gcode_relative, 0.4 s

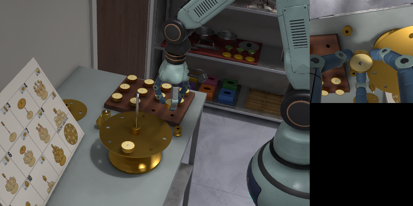R 322 -150 153, 0 0 -100, 80 60 0, 33, tips 0 -25 146, 21 12 147, -22 12 146. Base. Camera 394 942 901, -2 -82 -57, -100 -2 6

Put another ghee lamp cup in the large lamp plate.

G91 G1 X11.9 Y82.9 Z-1.0 A0.1 B-0.3 C13.1 S18.6
